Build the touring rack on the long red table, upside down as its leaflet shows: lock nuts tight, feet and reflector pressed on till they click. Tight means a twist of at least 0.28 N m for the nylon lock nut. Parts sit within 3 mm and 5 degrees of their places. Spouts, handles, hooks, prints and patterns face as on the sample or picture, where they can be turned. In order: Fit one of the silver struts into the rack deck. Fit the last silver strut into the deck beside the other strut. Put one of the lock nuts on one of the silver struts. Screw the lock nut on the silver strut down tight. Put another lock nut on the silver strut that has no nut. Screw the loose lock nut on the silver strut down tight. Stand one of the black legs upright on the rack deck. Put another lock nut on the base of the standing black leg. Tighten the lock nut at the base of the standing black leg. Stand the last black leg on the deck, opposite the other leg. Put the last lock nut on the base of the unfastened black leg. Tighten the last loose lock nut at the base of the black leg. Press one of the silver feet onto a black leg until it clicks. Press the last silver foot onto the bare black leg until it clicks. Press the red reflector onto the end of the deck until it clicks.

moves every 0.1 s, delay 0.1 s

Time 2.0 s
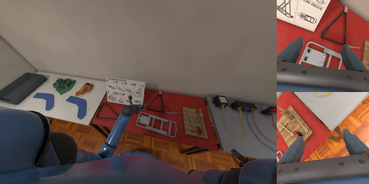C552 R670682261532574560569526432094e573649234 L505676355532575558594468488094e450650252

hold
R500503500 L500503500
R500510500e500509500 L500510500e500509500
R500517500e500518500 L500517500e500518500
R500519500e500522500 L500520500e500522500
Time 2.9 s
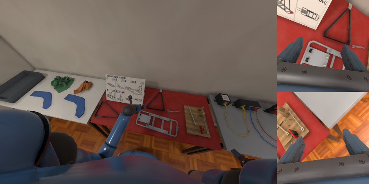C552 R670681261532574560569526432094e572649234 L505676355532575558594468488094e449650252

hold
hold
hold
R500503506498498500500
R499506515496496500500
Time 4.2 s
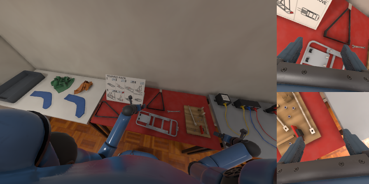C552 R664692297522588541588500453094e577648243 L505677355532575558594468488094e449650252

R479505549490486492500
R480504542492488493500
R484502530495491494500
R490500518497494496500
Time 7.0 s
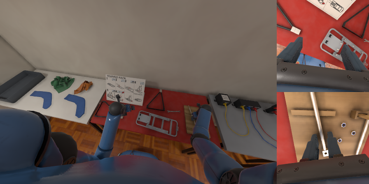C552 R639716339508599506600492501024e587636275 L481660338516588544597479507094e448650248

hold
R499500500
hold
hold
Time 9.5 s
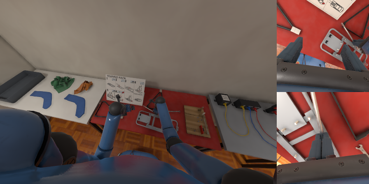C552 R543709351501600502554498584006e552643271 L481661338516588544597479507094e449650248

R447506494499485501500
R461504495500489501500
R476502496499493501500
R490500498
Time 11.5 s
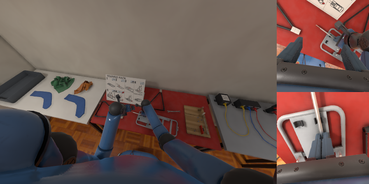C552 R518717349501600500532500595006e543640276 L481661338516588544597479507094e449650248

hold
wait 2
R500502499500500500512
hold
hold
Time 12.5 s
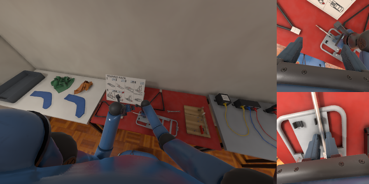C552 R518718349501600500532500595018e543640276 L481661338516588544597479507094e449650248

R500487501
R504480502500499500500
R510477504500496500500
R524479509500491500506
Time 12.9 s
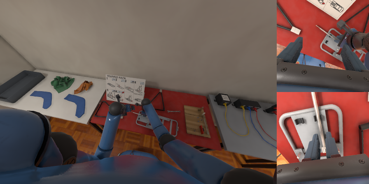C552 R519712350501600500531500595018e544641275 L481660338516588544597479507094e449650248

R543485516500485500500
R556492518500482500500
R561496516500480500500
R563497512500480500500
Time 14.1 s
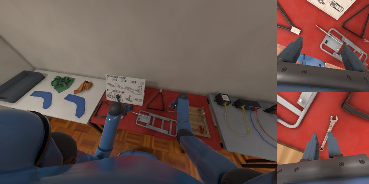C552 R594704356500600501449499586024e569638280 L481661338516588544597479507094e449650248

R561497480500480499500
R559498476500480499500
R558499474500480500500
R557499471500480500500
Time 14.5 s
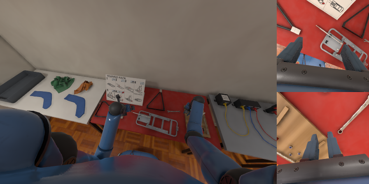C552 R621703347499600501426499567024e580637278 L481661338516588544597479507094e449650248

R555499468500480499500
R553501464499481499500
R551502462500481499500
R547505461500481499500
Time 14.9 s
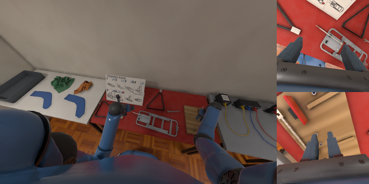C552 R645703332499600500410499543024e590635274 L481661338516588544597479507094e449650248

R541509462500483500500
R530512471500488500500
R515515484500493499500
R504512495
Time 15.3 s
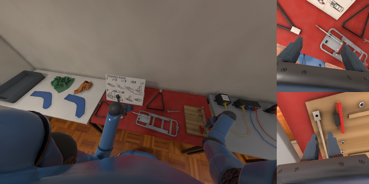C552 R661709317499600501402499521024e599633269 L481660338516588544597479507094e448650248

hold
hold
R499500500
hold
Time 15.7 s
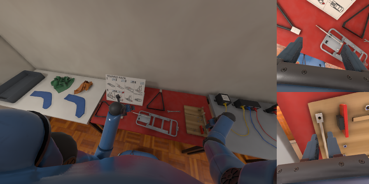C552 R661710317500600501402500521024e600633269 L481661338516588544597479507094e449650248

R500501500499500499500
R501503500498500496500
R500507501498500493500
R499513500497500490500
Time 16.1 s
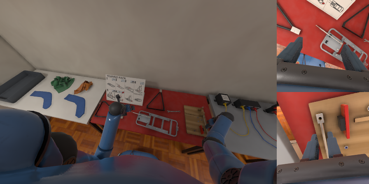C552 R661711317504600499402504521024e599633269 L481660338516588544597479507094e448650248

R500515500497500491500
R500513500
R501507500500500499476
hold
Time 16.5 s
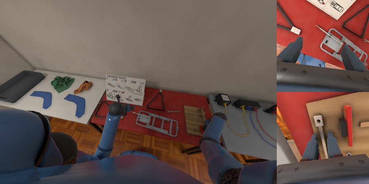C552 R661717317513599496403514520024e596635269 L481661338516588544597479507094e449650248

hold
hold
hold
hold
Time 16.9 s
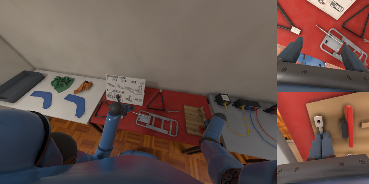C552 R661717317513599496403514521006e596635269 L481661338516588544597479507094e449650248

hold
hold
R500493500
R500484500
R501472500
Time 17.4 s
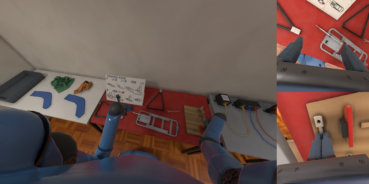C552 R661715317513599496403514521006e595636268 L481661338516588544597479507094e448650248

R500462501
R493454505499498500500
R482453509499495501500
R463468516500490501500
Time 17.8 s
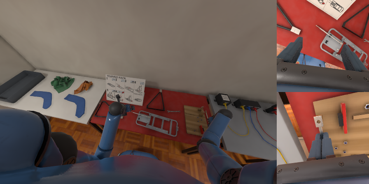C552 R659698319514599496403514518006e591638267 L481660338516588544597479507094e448650248

R446487521500485502500
R438499521499483502500
R436504518499483502500
R436508513500482502500
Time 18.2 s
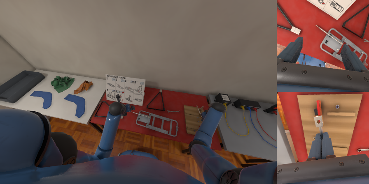C552 R640692326512599498401512500006e582642266 L481661338516588544597479507094e449650248

R436509511500481503500
R436510510500481503500
R435510511500481502500
R435510512499481502500
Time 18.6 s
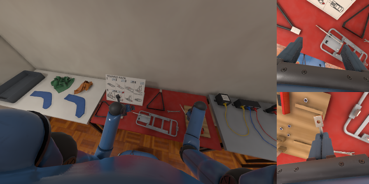C552 R608696332509600501405509469006e567647259 L481660338516588544597479507094e449650248

R436510512499481503500
R436510512499480503500
R436511511499480502500
R436511510500480502500
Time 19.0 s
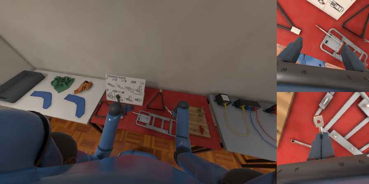C552 R584700337507600501416506446006e562648258 L481661338516588544597479507094e449650248

R436511508500481503500
R435512506499481502500
R435511505499482502500
R435511501499482502500
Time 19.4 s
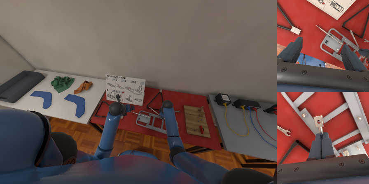C552 R552706340504600502438504422006e555647260 L481660338516588544597479507094e449650248

R436511499499482502500
R439510495499483502500
R446509493499486502500
R461507494499490501500
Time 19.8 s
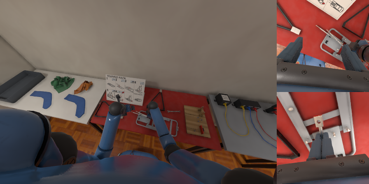C552 R528710340502600501458501409006e549646262 L481661338516588544597479507094e449650248

R476504496499494501500
R489501498500497501500
R497500500
hold
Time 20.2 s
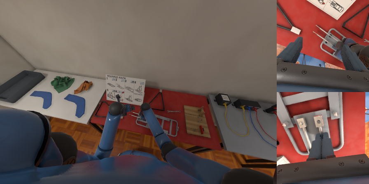C552 R516712338501600500468500405006e546645264 L481661338516588544597479507094e449650248

hold
R500500500501500500500
R500501500503500499500
R500503500504500498500
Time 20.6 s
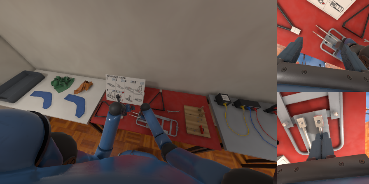C552 R516712338501600501468501405006e546646263 L481661338516588544597479507094e449650248

R500505500504500499500
R500506500
R500506500
hold
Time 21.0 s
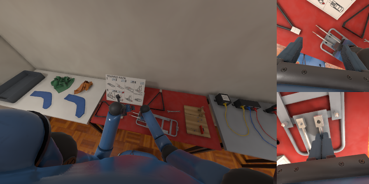C552 R516714338502600505468506406006e546646262 L481660338516588544597479507094e449650248

R500501500
hold
hold
R500503500
R500506500
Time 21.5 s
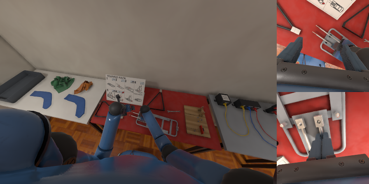C552 R516715338502600505468506406006e546646262 L481660338516588544597479507094e449650248

R500507500
R500506500
hold
hold
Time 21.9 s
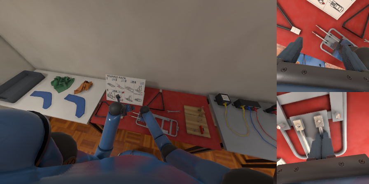C552 R516718338502600505468506406006e546646263 L481660338516588544597479507094e449650248

hold
hold
R500502500500500500512
hold
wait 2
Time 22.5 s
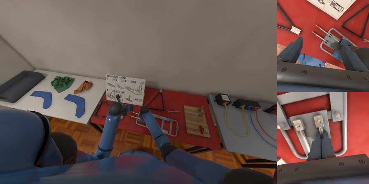C552 R516718338502600506468506406006e546646263 L481660338516588544597479507094e449650248

hold
hold
R500496499 L500500500500500500460
R500489499 L500500500500500500460
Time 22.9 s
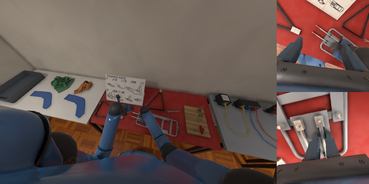C552 R516717338502600505468506406018e546646262 L481661338516588544597479507094e449650248

R502481498 L500500500500500500460
R505476496501501501500
R513479487505503502500 L500499499500500500460
R525486474510505504500 L500499499500500500460
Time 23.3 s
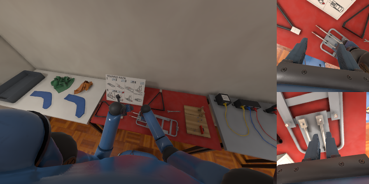C552 R519708335501600509466508406018e549648256 L481661338516588544597479507058e449650248

R534492463513506506500 L500499499500500500464
R538493459515506507500
R536492459515506506500
R532491463514507505500 L500500500
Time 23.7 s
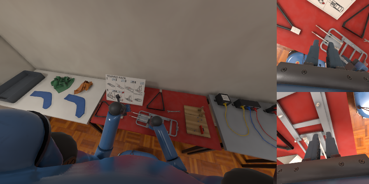C552 R532705321494596527457522412018e558650233 L481660338516588544597479507022e448650248

R525491471511506503500
R516493481507503502500
R508496490504502501500
R503499496
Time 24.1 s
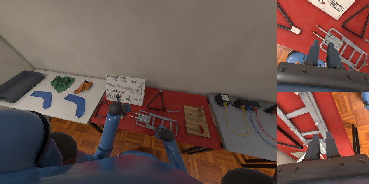C552 R542702310492591541450532420018e563646207 L481660338516588544597479507022e449650248

hold
hold
hold
B502494497
B504484493
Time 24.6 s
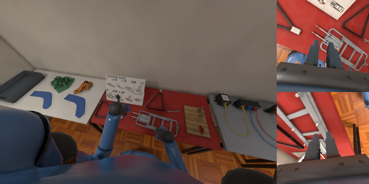C552 R542702309492591541450532420018e563646207 L481661338516588544597479507022e449650248

B507472488
B510461483
B513452478
B515445475
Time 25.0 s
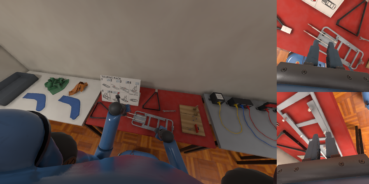C552 R543701309493591541450533420018e568646207 L482661338517588544597478507022e453650249

R502500500 B515441473
B516438472
B516438471
B515440472
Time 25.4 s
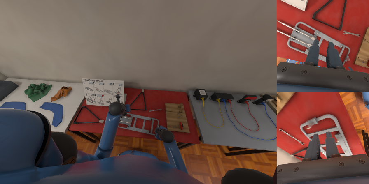C552 R542702309492591541450532420018e563646206 L481661338516588544597479507022e449650248

B514443474
B513448477
B511457480
B509466484
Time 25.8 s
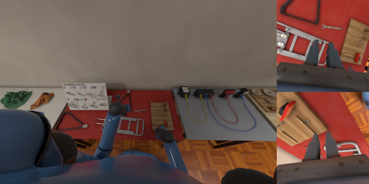C552 R541702309492591541449532420018e564646206 L481661338516589544598479507022e450650249

B507477489
B504488494
hold
hold
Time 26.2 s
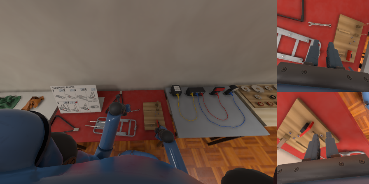C552 R541702309492591541449532420018e562646207 L481660338516589544598479507022e447650248

hold
hold
hold
hold
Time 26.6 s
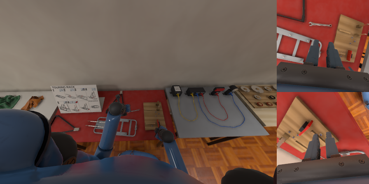C552 R542701309493591541450532420018e564646207 L482661338516588544597478507022e450650248

hold
hold
hold
hold
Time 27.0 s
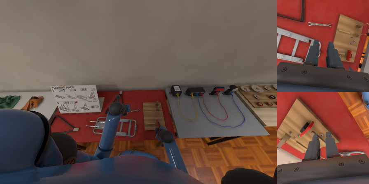C552 R542702309492591541450532420018e563646207 L481661338516588544597479507022e449650248

L504504503499498499500
L510510508497495498500
L518519515494490495500
L524527520492486493500
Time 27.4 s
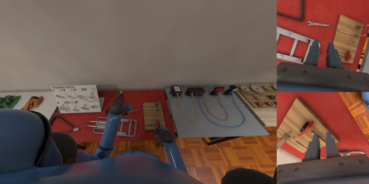C552 R542702309492591541450532420018e563646207 L483663340516589543597477511022e449650250

L531532524490483493500
L536535524489480493500
L539536522489478493500
L541536519488476493500
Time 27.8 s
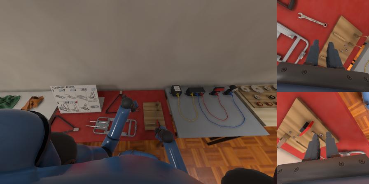C552 R542702309492591541450532420018e563646207 L496676349516593533588472539022e455650262

L544535515488475494500
L545534511488474496500
L546534507488472497500
L547533502488471498500
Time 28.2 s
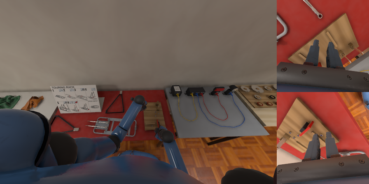C552 R542702309492591541450532420018e563646207 L515692356513597521564476573022e465646277

L548530496488469500500
L546527491489468502500
L540522487491471503500
L533517485493475503500
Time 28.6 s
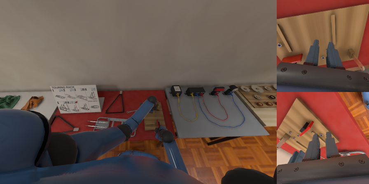C552 R542702309492591541450532420018e563646207 L538707354504600506519493598022e485635292

L523510487495481502500
L513505491497488502500
L505502495
L501500498500499500500
